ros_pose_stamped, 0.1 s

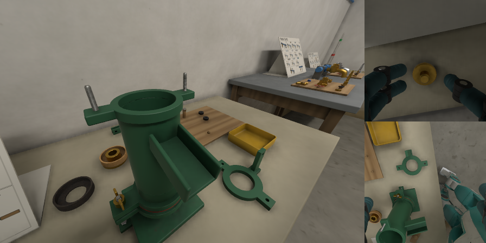R 362 -197 385, 0 1 -100, -88 -48 -1, 126, tips 0 -75 146, 12 74 147, -12 74 147. L 411 561 39, -1 0 -100, -36 93 0, 46, tips 0 32 146, 12 -31 146, -12 -31 146. Base. Head 0 30. Camera 199 0 309, 87 0 -50, 0 -100 0
right_pose: {position: {x: 0.3620, y: -0.1972, z: 0.3853}, orientation: {x: -0.859, y: 0.512, z: 0.000, w: 0.004}}
right_gripper: {position: 0.1261}
right_thumb: {thumb_x: 0.0000, thumb_y: -0.0752, thumb_z: 0.1455}
right_index: {index_x: 0.0115, index_y: 0.0739, index_z: 0.1468}
right_middle: {middle_x: -0.0115, middle_y: 0.0739, middle_z: 0.1466}
left_pose: {position: {x: 0.4114, y: 0.5609, z: 0.0385}, orientation: {x: 0.185, y: -0.983, z: 0.000, w: 0.003}}
left_gripper: {position: 0.0461}
left_thumb: {thumb_x: 0.0000, thumb_y: 0.0322, thumb_z: 0.1457}
left_index: {index_x: 0.0115, index_y: -0.0307, index_z: 0.1464}
left_middle: {middle_x: -0.0115, middle_y: -0.0312, middle_z: 0.1464}
base: {forward: 0.0000, left: 0.0000, turn_left: 0.000}
head: {pan: -0.002, tilt: 0.525}

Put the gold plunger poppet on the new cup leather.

right_pose: {position: {x: 0.3616, y: -0.1973, z: 0.3854}, orientation: {x: -0.859, y: 0.512, z: 0.000, w: 0.004}}
right_thumb: {thumb_x: 0.0000, thumb_y: -0.0743, thumb_z: 0.1459}
right_index: {index_x: 0.0115, index_y: 0.0735, index_z: 0.1467}
right_middle: {middle_x: -0.0115, middle_y: 0.0742, middle_z: 0.1465}
left_pose: {position: {x: 0.4121, y: 0.5620, z: 0.0249}, orientation: {x: 0.185, y: -0.983, z: 0.000, w: 0.002}}
left_gripper: {position: 0.0457}
left_thumb: {thumb_x: 0.0000, thumb_y: 0.0328, thumb_z: 0.1457}
left_index: {index_x: 0.0115, index_y: -0.0315, index_z: 0.1461}
left_middle: {middle_x: -0.0115, middle_y: -0.0309, middle_z: 0.1465}
base: {forward: 0.0001, left: -0.0001, turn_left: 0.000}
